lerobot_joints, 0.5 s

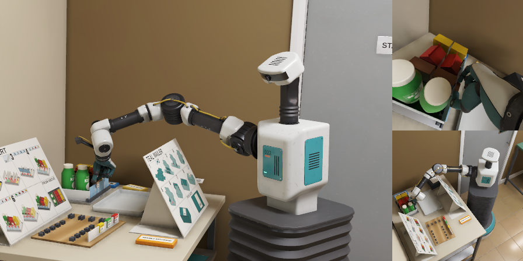R joints -31 111 60 -94 75 -52, 335 -723 929, 16 -17 -97, -77 -64 -1, 14, tips 17 26 107, 18 67 108, 6 44 63, -10 42 56, -22 42 51. Torso joints 286. Base. Camera 1402 1156 1470, -64 -76 -14, -77 64 5
{"j1.pos": -31.1, "j2.pos": 111.0, "j3.pos": 60.3, "j4.pos": -94.4, "j5.pos": 75.3, "j6.pos": -51.7, "grip.pos": 15, "thumb_x.pos": 17.2, "thumb_y.pos": 26.1, "thumb_z.pos": 106.8, "index_x.pos": 17.5, "index_y.pos": 66.5, "index_z.pos": 108.1, "middle_x.pos": 6.2, "middle_y.pos": 44.5, "middle_z.pos": 62.5, "ring_x.pos": -10.5, "ring_y.pos": 42.1, "ring_z.pos": 56.0, "little_x.pos": -22.1, "little_y.pos": 42.2, "little_z.pos": 51.0, "t1.pos": 285.6, "forward.pos": 0.0, "left.pos": 0.0, "turn_left.pos": 0.0}

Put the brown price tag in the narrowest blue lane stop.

{"j1.pos": -31.8, "j2.pos": 111.1, "j3.pos": 60.2, "j4.pos": -94.1, "j5.pos": 74.8, "j6.pos": -51.5, "grip.pos": 0, "thumb_x.pos": 17.7, "thumb_y.pos": 28.6, "thumb_z.pos": 105.3, "index_x.pos": 18.0, "index_y.pos": 63.0, "index_z.pos": 106.6, "middle_x.pos": 6.2, "middle_y.pos": 44.5, "middle_z.pos": 62.4, "ring_x.pos": -10.7, "ring_y.pos": 42.3, "ring_z.pos": 55.9, "little_x.pos": -21.7, "little_y.pos": 42.2, "little_z.pos": 50.9, "t1.pos": 285.6, "forward.pos": 0.0, "left.pos": 0.0, "turn_left.pos": 0.0}
